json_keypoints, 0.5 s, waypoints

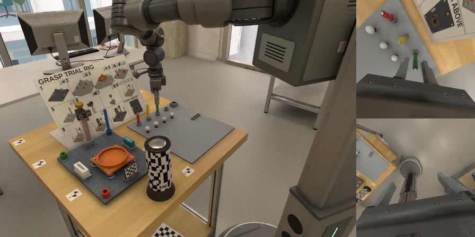R 330 -202 489, 0 0 -100, 0 -100 0, 110. L 540 365 92, 0 0 -100, 96 -28 0, 34. Base. Camera -428 604 601, 80 -28 -53, -34 -94 -1
{"right": {"points": [329.6, -201.9, 609.0, 329.9, -136.6, 489.2, 329.9, -266.6, 488.9]}, "left": {"points": [540.4, 364.9, 212.0, 565.9, 357.4, 92.0, 514.4, 372.4, 92.1]}, "base": [0.0, 0.0, 0.000]}

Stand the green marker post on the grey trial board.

{"right": {"points": [330.1, -201.6, 608.4, 330.3, -136.3, 488.6, 330.3, -266.3, 488.2]}, "left": {"points": [540.6, 364.7, 212.3, 550.0, 361.8, 92.3, 530.8, 367.6, 92.4]}, "base": [0.0, 0.1, -0.001]}
